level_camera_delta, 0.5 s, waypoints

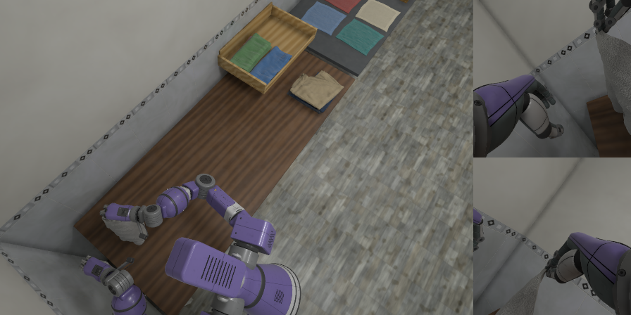R -522 1191 258, -71 70 8, -70 -71 8, 0, tips 15 44 123, 23 49 125, 7 48 126, -12 47 122. L -558 1270 81, -38 91 15, 85 41 -33, 44, tips 15 -17 124, 21 -76 125, 4 -76 125, -12 -77 122. Base. Camera 1583, 2 91 41, 100 -2 0

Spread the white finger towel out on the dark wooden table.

R515450507500509501501t504528486i495480490m498490495r500501500 L500500500500500500501t500501500m500499500r500500500 B500500500
